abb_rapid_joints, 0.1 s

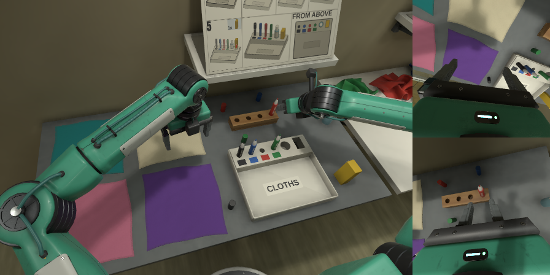R joints 121 68 -121 117 -115 64 -114, 619 -390 948, 60 -10 -79, -18 -98 -1, 38. L joints 102 17 -86 87 101 -98 71, 591 10 1008, 0 0 -100, 0 -100 0, 110. Torso joints 517. Base. Camera 220 166 1601, 49 -29 -82, -43 -90 6
T_ROB_R: MoveAbsJ [121.2,68.1,-120.9,117.1,-114.9,63.9,-114.3], vmax, fine, tool0;
T_ROB_R: g_MoveTo 37.9;
T_ROB_L: MoveAbsJ [102.2,17.3,-85.8,86.9,101.3,-98.4,70.9], vmax, fine, tool0;
T_ROB_L: g_MoveTo 110.0;
Set_torso [517.0];
Set_base [0.0,0.0,0.0];

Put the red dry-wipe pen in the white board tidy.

T_ROB_R: MoveAbsJ [118.5,65.4,-122.8,111.9,-116.4,59.1,-114.5], vmax, fine, tool0;
